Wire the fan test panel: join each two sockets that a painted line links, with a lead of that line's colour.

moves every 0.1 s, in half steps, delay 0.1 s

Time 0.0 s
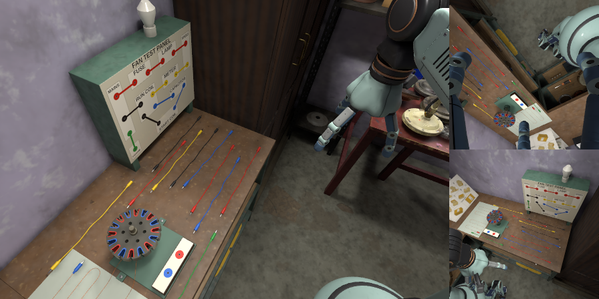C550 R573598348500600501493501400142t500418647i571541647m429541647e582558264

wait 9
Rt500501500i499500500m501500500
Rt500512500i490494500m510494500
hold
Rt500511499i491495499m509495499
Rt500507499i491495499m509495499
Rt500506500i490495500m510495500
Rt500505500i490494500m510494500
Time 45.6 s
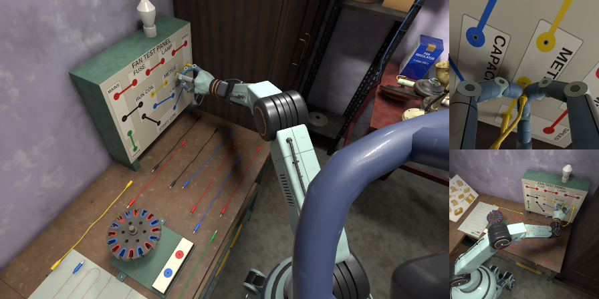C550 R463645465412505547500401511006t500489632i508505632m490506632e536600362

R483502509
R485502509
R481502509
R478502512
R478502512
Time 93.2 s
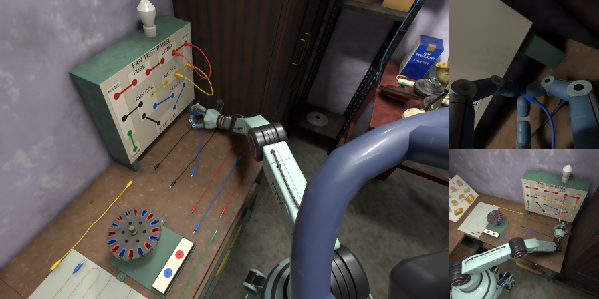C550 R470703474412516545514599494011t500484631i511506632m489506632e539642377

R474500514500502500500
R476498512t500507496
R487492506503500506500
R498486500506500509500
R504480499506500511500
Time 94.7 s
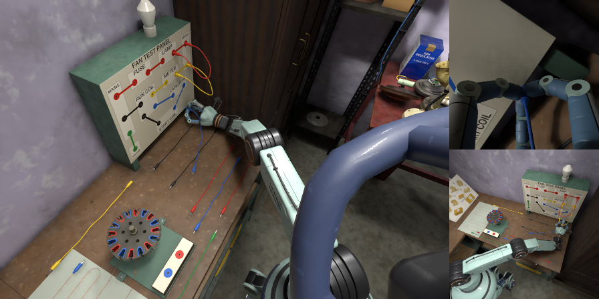C550 R466697476411500546501600500006t500490629i511504632m489504632e537647377

Rm515494490
Rt500504498i485494490
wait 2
Rt500505497
R504498497
R513494492496502499500i485493489
R524492486489504496500
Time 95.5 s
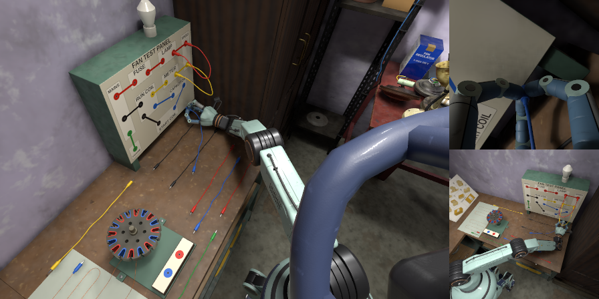C550 R467697476411501546501600500006t500491630i510504633m489504633e538645377

R535488480483504497500
R539476477476504500500m516493489
R533450480464502506500
R526422486456500513500
R517406493454500518500
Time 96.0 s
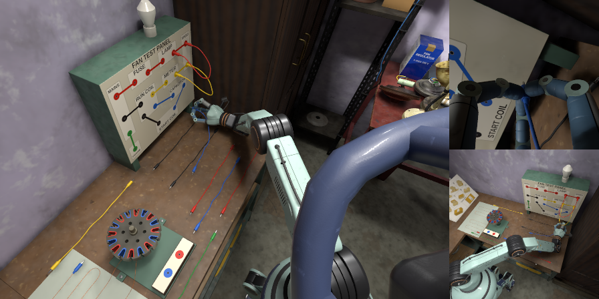C550 R476688471413511548499597476006t500490630i511504633m489504633e541624374

R506404497458498517500
R494418503470496515500
R485438509484494513500
R480462513495494509500
R480480511503496504500
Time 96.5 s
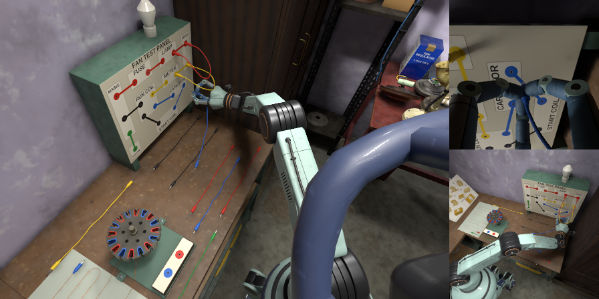C550 R475667471410511542487586450006t500490630i511503633m489504633e542615372

R489492506504498501500
hold
hold
R500500500
hold
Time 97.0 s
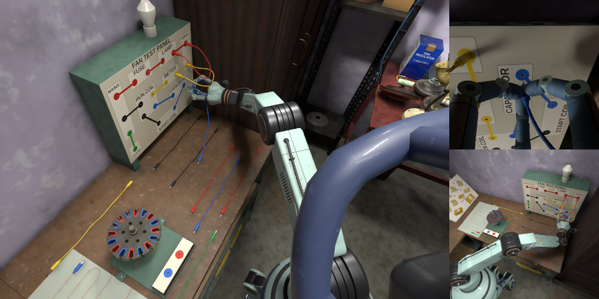C550 R473665472409509541487587452006t500490630i511503633m489504633e542617372

hold
R496500503
R493500505502500502500
R491502506503498504500
R492502503
R493502505500500502500
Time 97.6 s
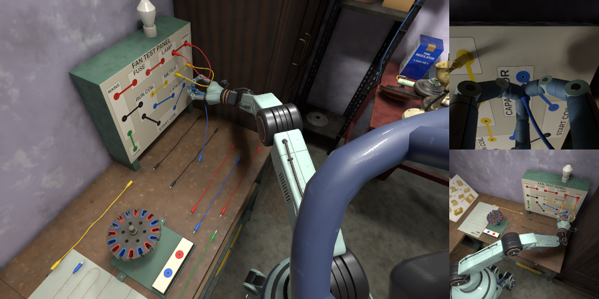C550 R472665473409507540486587453006t500490630i511503633m489504633e541619373

R493500505501500504500
R489500506
R487500506
R487502506
R489500506
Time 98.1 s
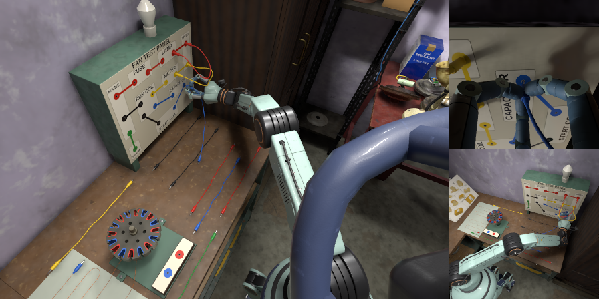C550 R469665475409506540485587453006t500490630i511503633m489504633e540623374

hold
hold
hold
hold
R492498503
R488498504
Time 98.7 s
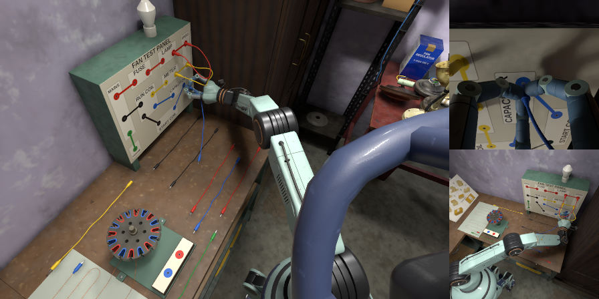C550 R468665475409506540485587453006t500490630i511503633m489504633e540623374

R487500506
R489500506t500504498i488495492m512495492
R492500503t500501500i496498498m505498498
R496500501t500499500i501500500m499500500
Rt500496500i503502500m497502500
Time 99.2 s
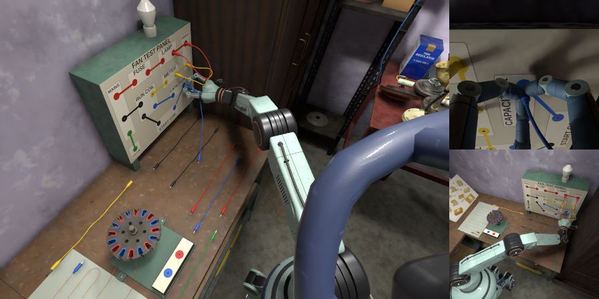C550 R467665476409506540485587453006t500490630i511503633m489503633e540624374

R496500501t500495500i504503500m496503500
hold
Rt500499500
Rt500499501i501502500m499502500
R502500500t500499502
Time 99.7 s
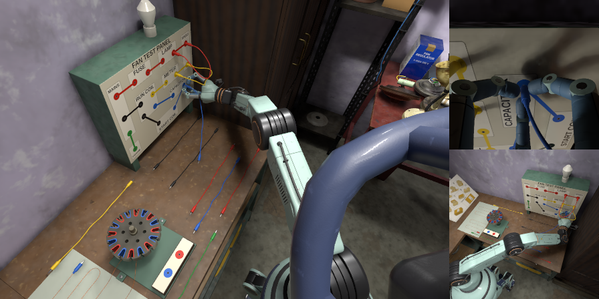C550 R467665476409506540485587453016t500485630i515506633m485506633e539624374

R508500497503504504500t500498502i500502499
R513500492505508507500i498501499m502500499
R514500490503510508500t500502499i495498497m505498497
R516500489503508506500t500500501i499500500m502500499
R511502494503504504500t500503499i496498498m505498498
